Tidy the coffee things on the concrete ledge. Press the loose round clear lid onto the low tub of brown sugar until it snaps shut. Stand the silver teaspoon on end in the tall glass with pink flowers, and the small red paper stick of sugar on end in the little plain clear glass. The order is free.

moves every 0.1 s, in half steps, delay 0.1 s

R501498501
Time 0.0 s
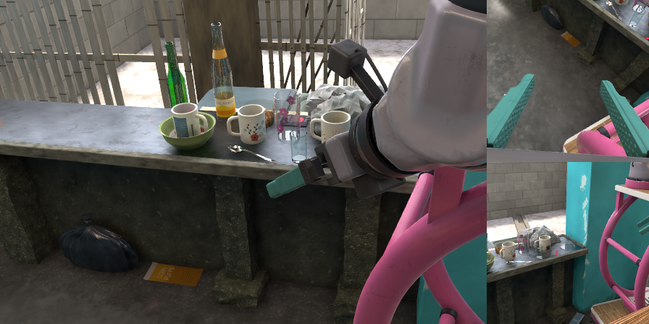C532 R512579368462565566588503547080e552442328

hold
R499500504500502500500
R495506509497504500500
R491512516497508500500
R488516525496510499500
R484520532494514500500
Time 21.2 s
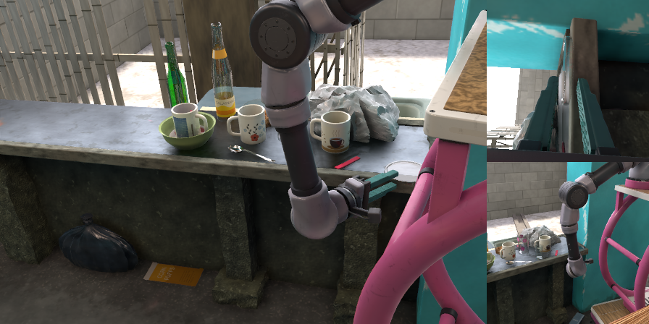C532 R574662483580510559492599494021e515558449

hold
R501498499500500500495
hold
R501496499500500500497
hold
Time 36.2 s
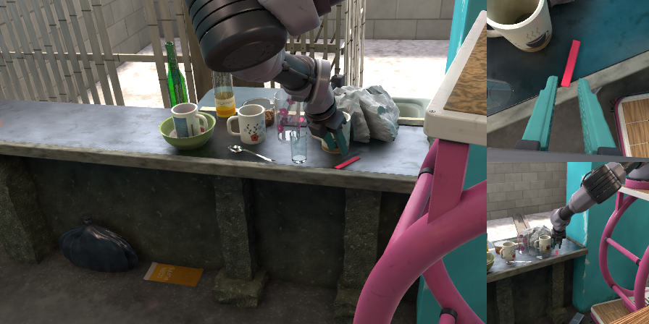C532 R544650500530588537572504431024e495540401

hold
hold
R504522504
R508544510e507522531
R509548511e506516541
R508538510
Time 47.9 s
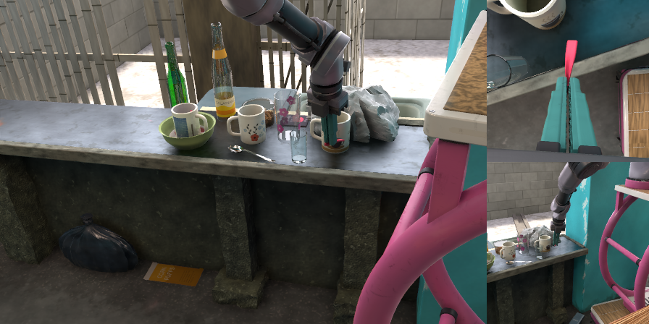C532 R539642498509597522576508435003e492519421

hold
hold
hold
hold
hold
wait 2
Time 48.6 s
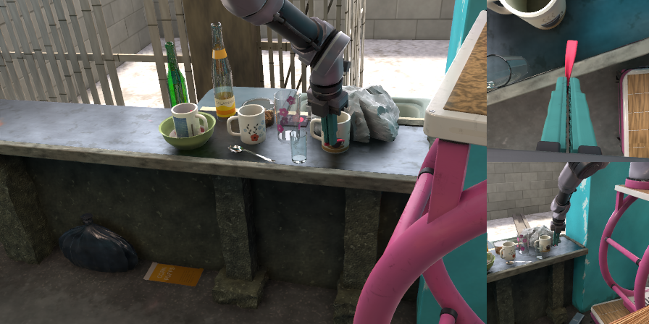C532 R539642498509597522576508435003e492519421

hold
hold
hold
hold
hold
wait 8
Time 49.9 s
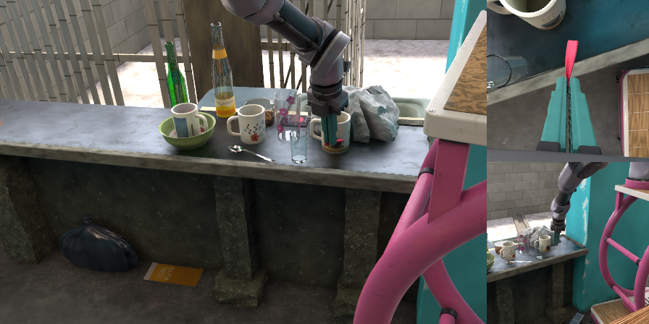C532 R539642498509597522576508435003e492519421

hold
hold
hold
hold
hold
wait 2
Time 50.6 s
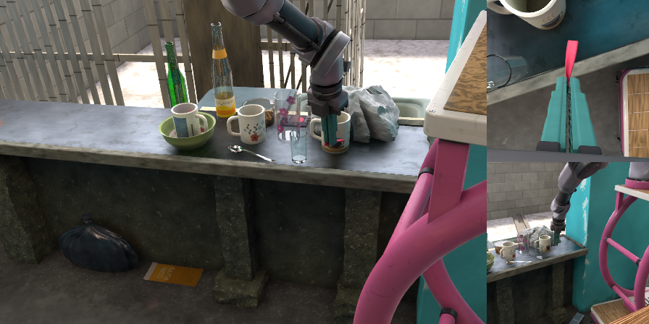C532 R539642498509597522576508435003e492519421

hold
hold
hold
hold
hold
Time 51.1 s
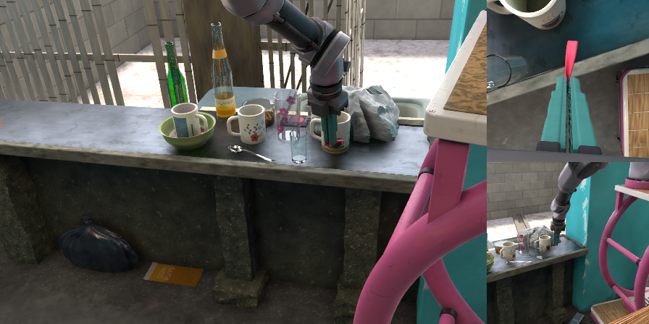C532 R539642498509597522576508435003e492519421

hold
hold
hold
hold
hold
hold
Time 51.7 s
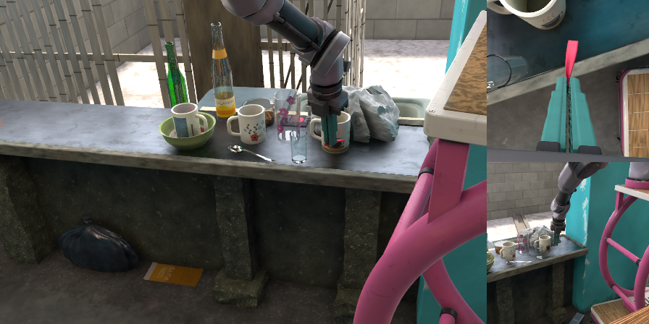C532 R539642498509597522576508435003e492519421

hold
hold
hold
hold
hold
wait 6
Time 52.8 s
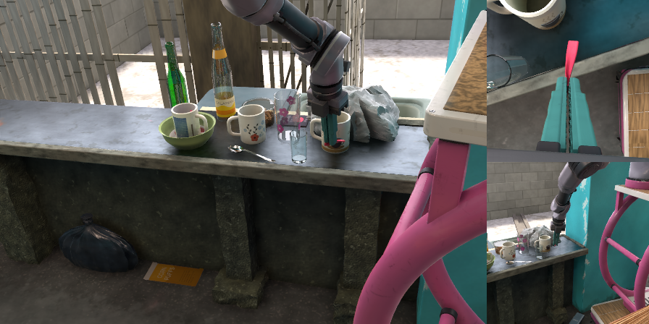C532 R539642498509597522576508435003e492519421

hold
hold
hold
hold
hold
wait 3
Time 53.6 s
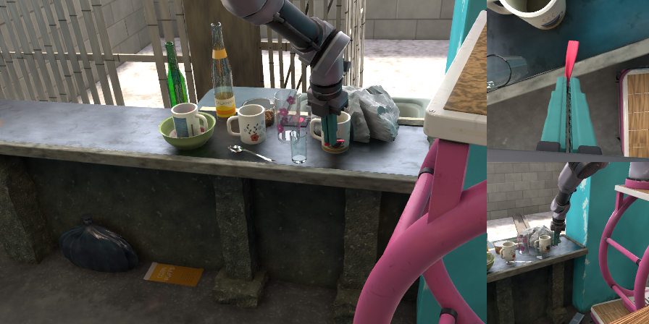C532 R539642498509597522576508435003e492519421

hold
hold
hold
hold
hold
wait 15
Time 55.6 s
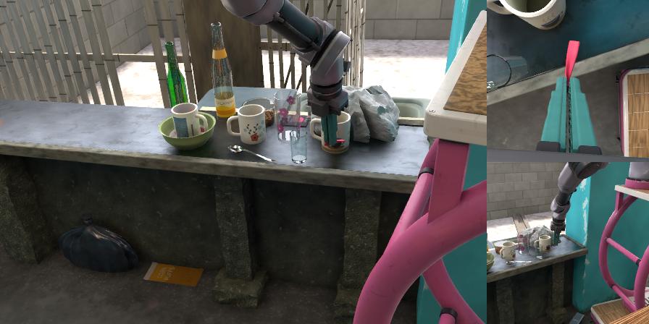C532 R539642498509597522576508435003e492519421

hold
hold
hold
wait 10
R493490505493508510500
R483480509487516523500
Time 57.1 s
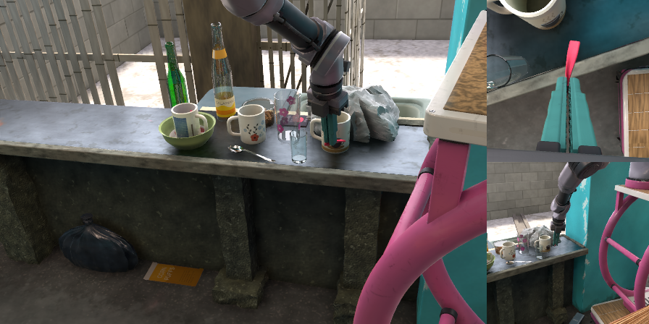C532 R539642498509597522576508435003e492518423

R479476511483518528500
R479476511483518528500
R478474512483518528500
R478474512483518528500e532452583
R478474512483518528500e536458579
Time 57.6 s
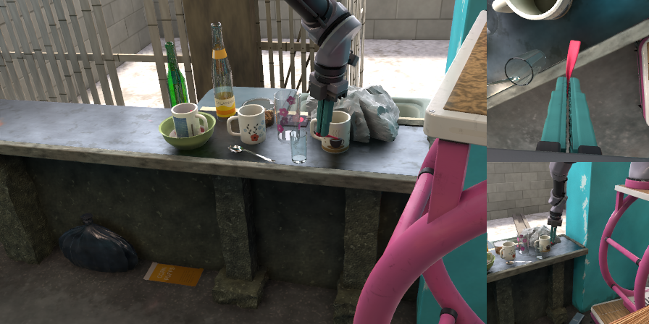C532 R533637501487599508560514422003e499503446

R481474512483518528500
R481474512483518528500
R478472512484518526500
R478474512484518526500
R478476515483518528500
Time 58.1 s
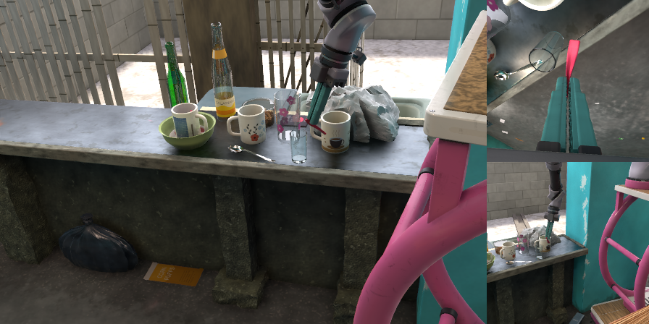C532 R527630505464593498543514411003e510493466

R477480517483518528500
R477484517484518526500
R475488518484518526500e554502557
R474492520483518528500e555510556
R473494521483518528500
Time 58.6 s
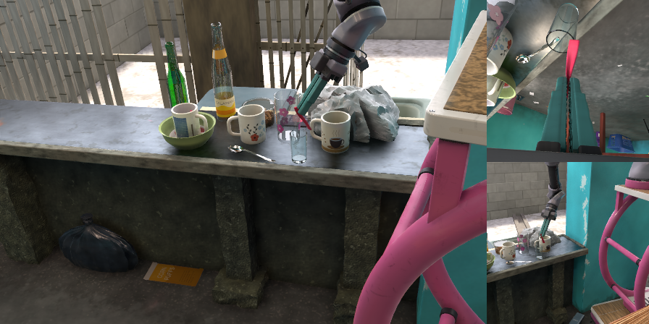C532 R521627510441581492524508403003e525492482

R475494521484518526500
R485494511491510516500
R496496502497504506500
hold
R501498499
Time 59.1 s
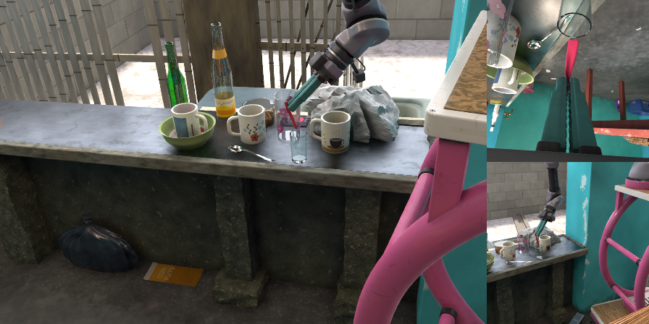C532 R517626514429570492513502401003e533493489

R501500499
R503516497
R506534500
R510546498
R514548499
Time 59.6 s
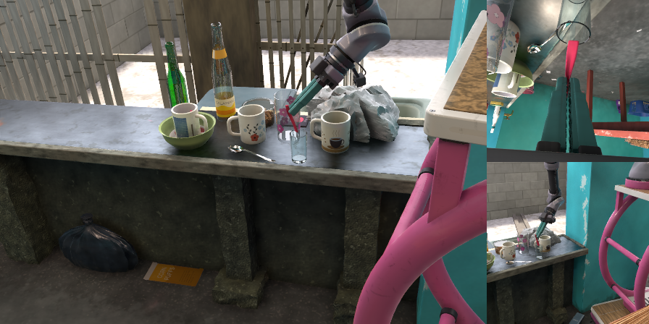C532 R518632514429570492513502401003e534500491

R513546498
R511542499e506546505
R507532498
R504520498500500500510
R501508499
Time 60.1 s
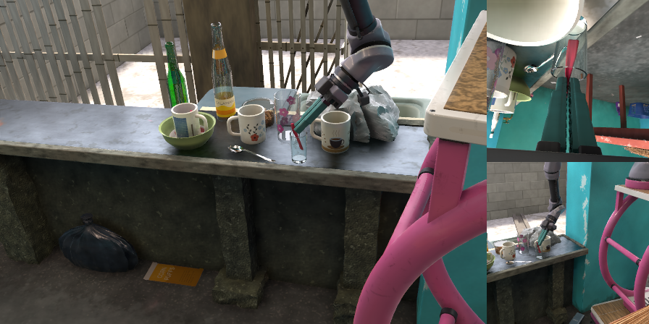C532 R520643514429570492513502401003e536510492

hold
hold
hold
hold
hold
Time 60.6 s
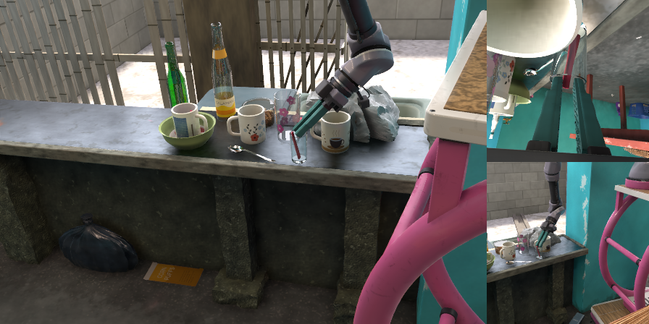C532 R520644514429570492513502401013e536510492

hold
hold
hold
R500486497500500500509
R500474497
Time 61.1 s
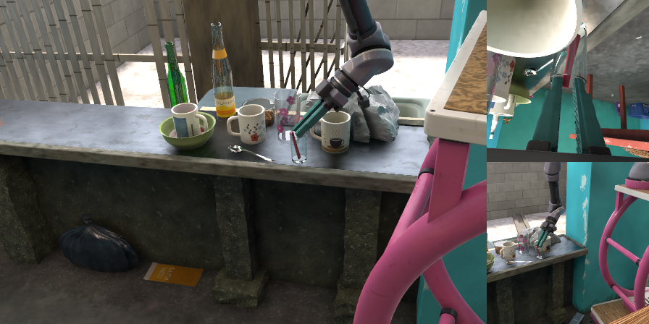C532 R520644514429570492513502401013e536509492

R501462499
R499460499501502499500
R485470502500512494500
R468484503497522492500
R458494505497530489500e459476465
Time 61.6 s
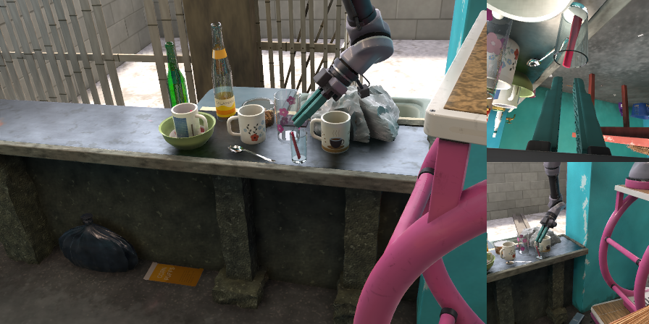C532 R518636514431572496507501400022e533500489

R455500508497532486500e451480458
R456506506497534486500e454484458
R461510507497534486500e458490459
R466518504497534486500
R469526504497534486500
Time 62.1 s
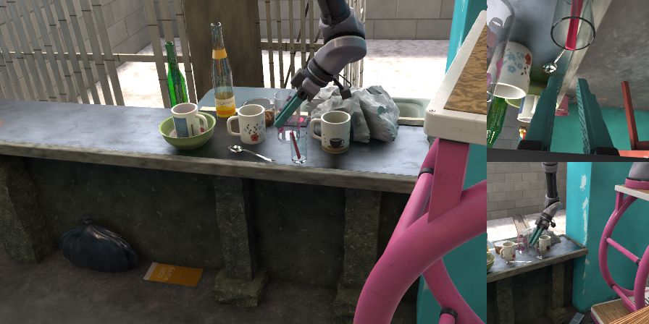C532 R507638517441580512478498402022e521497479

R475534504497534486500
R478538504497534486500
R479540502497534486500
R482538502497532486500e472526466
R490522502497520492500e481518477
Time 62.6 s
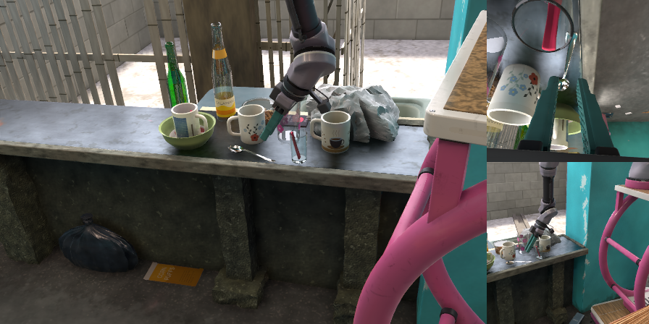C532 R500648518457587524449499414022e513502471

R496504499e491506489
Re499500499
hold
R500500500501500499496
R493520507500498497500
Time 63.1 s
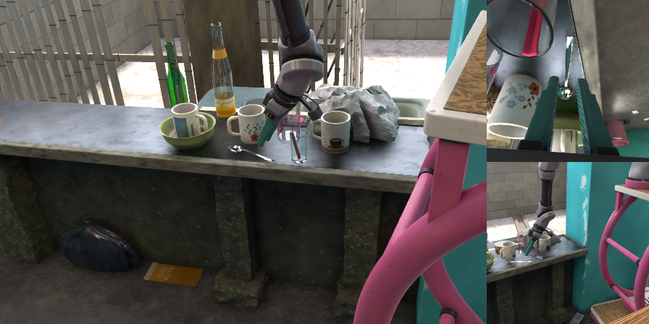C532 R499650518461588526444500417022e512503469

R485540513497498494500
R485546513
R488538508
R494528503
R499518501
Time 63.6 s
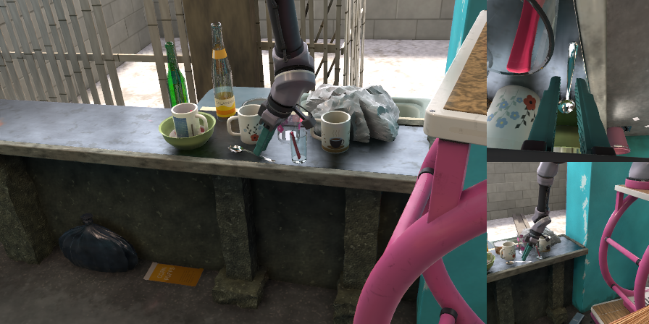C532 R496661521463590524445500417018e514513472

R500508500
hold
hold
R500496497500500500482
hold
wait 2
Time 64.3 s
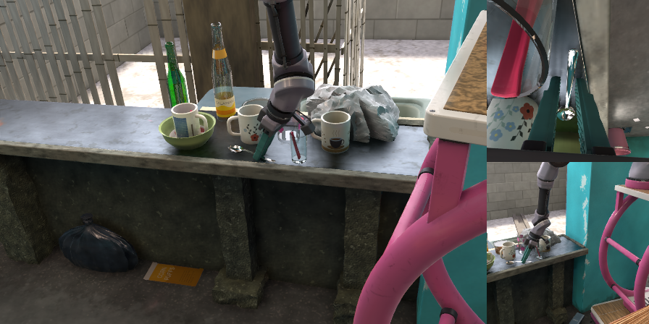C532 R496663521463590524445500417018e514514472

hold
hold
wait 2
R501476501500498497500
R503454503501494493500
R509446505502486486500e491448492
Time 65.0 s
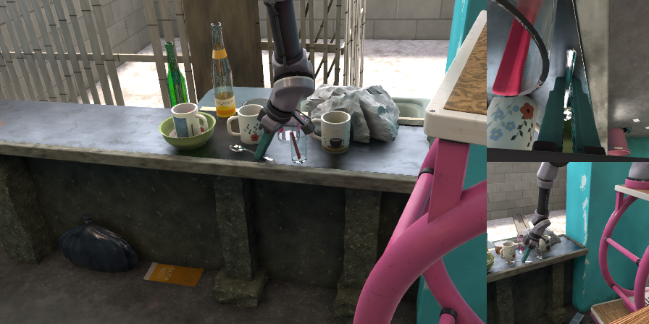C532 R496660522464590524446501416007e514510472

R515450508503480479500
R515450511504476474500
R516450512504474471500
R516452512504474471500
R518452513504474471500e501456496
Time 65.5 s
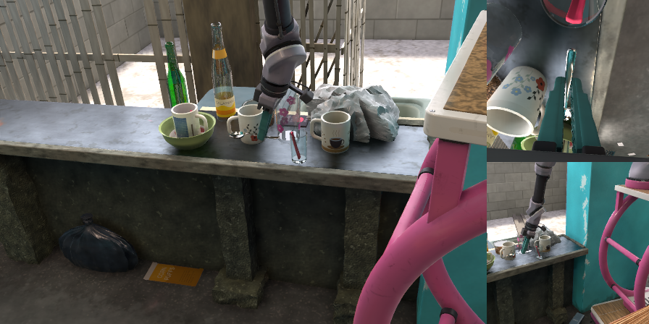C532 R500647524480596521465513407007e515496472

R518450513504474471500e474474460
R518450513506474470500
R518450513506474470500
R518450513504474471500
R518450513504474471500
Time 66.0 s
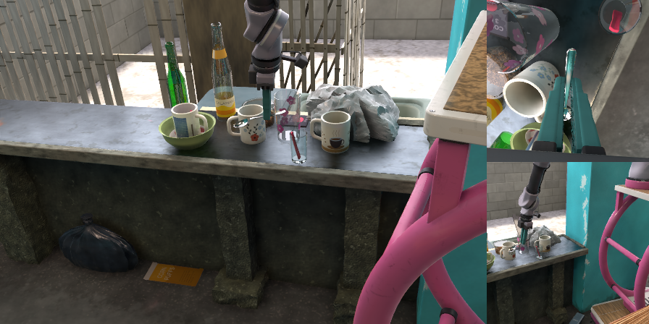C532 R504635529500598522492522403007e505493457

R518450513507474471500
R516448515507476471500
R518448513504476471500
R518450513504474471500
R516450515504474471500
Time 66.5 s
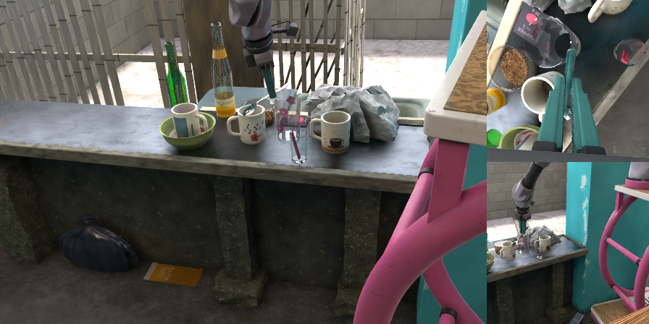C532 R508622533519594528521524405007e497496442

R518448516504474471500
R518448516506474473500
R516450518506474473500
R516452518506476470500
R519458523506476470500
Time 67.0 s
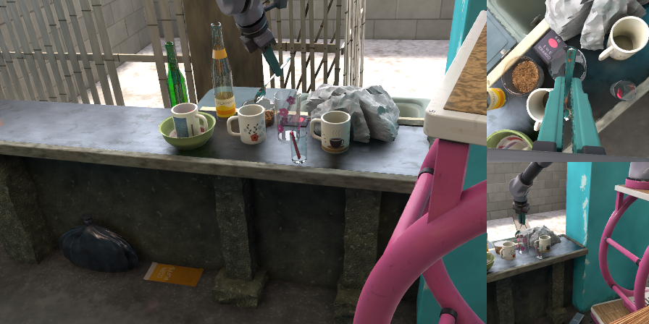C532 R512609537534586538549519415007e494500432

R524468527506474473500
R528480534506474473500e498528493
R530488538504474471500e499538499
R532494542504474471500e500546500
R530494538504476474500
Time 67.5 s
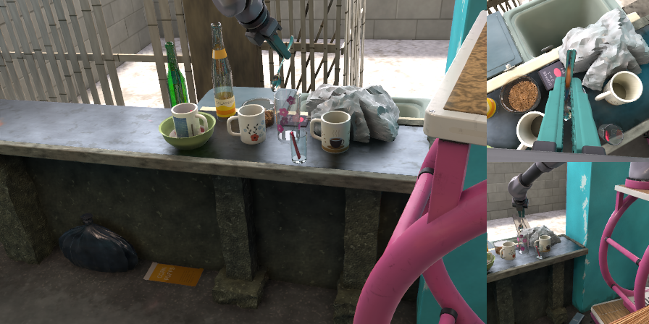C532 R519604546545574551570506429007e493509430

R519496523504486484500
R507496507503494494500
hold
hold
hold
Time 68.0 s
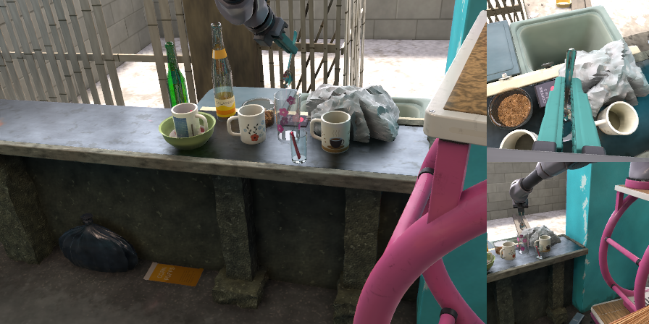C532 R522603551547568556577500436007e493512430

hold
R498530493
R494562489
R492576488
R492574488
R494572489e510554504
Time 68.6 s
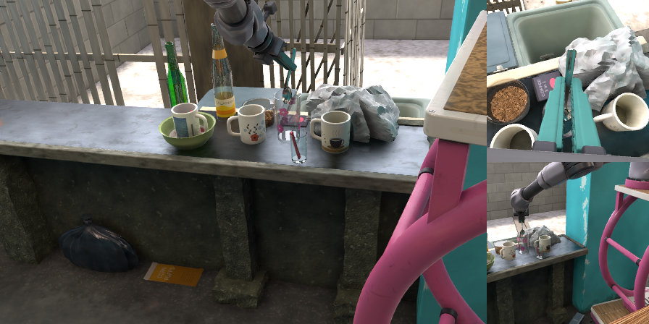C532 R521618549547568556577500436007e495525429

R494568492e513550506
R497560494
R500552497
R501536499
R501524499500500500510
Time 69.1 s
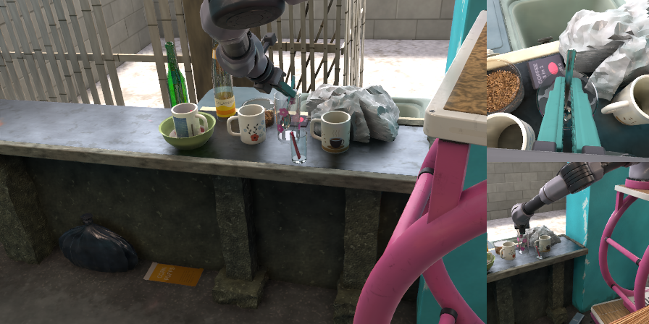C532 R520634548547568556577500436007e498537431

R501510499500500500507
hold
R501496499
hold
hold
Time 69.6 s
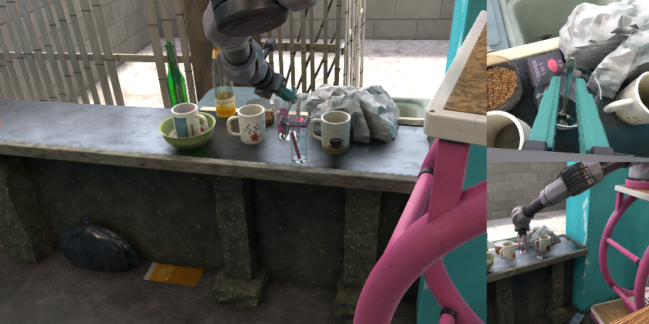C532 R520636548547568556577500436014e498539431

hold
hold
R495480493
R491460486500500500540
R486448482501500501540
R486442479501500501540
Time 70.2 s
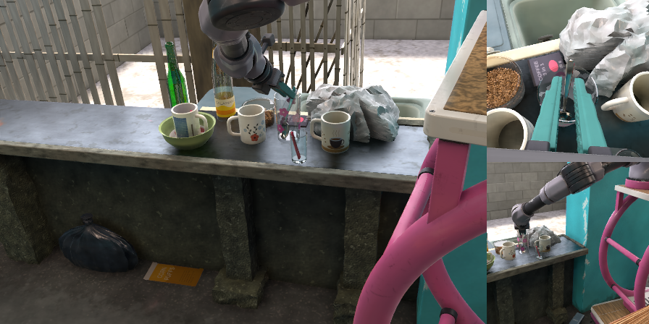C532 R518630545547568556577500436014e496534428

R480422474500500500540e479436470
R474404469500500500540e477420463
R473394464500500500526
R474400466
R485436478
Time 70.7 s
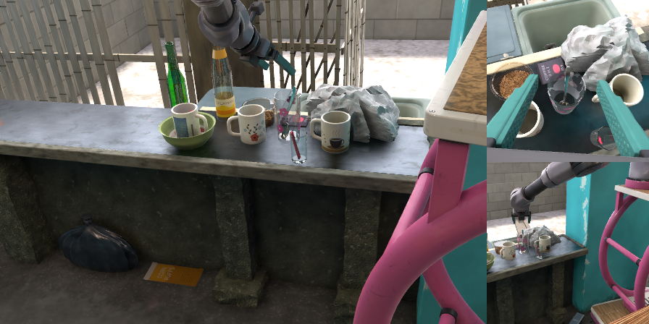C532 R512606538546568557577500437080e491515418

hold
hold
hold
hold
hold
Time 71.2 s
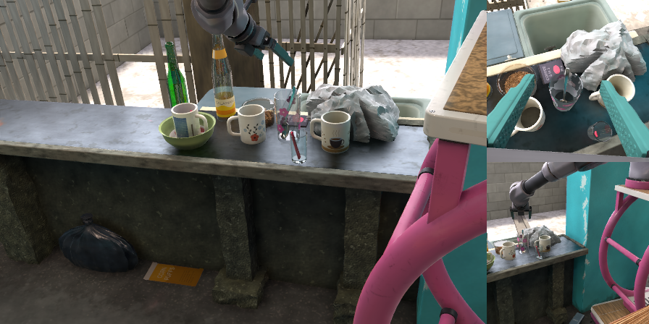C532 R511604537547568556577500436080e491513416

hold
hold
hold
hold
hold
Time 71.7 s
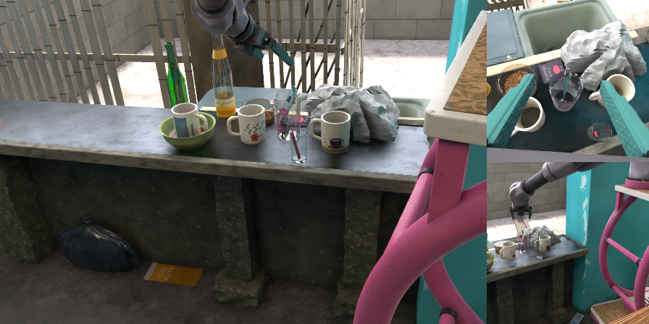C532 R511604537547568556577500436080e491513416

hold
hold
hold
hold
hold
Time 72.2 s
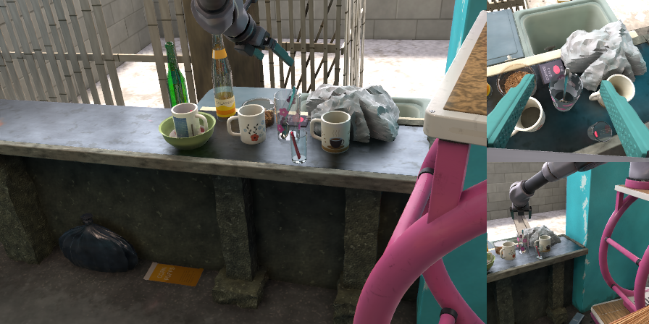C532 R511604537547568556577500436080e491513416

done
